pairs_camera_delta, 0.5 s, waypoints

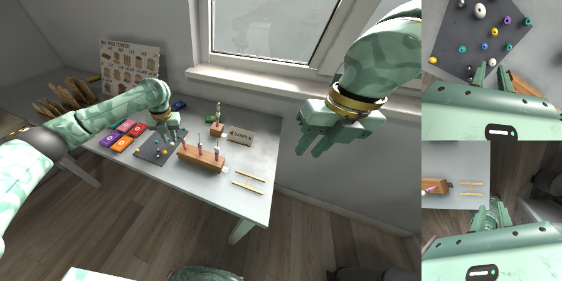R 230 24 331, -1 67 74, 99 11 -9, 26. L -167 -5 576, 1 67 74, 100 -3 2, 26. Base. Camera 475, 0 -67 -74

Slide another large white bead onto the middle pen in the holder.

R: position x=+0 y=+0 z=+0 | L: position x=+1 y=+16 z=+19 rotation rx=+0.2 ry=+0.0 rz=+0.0 | base forward=+0 left=+0 turn_left=+0.0
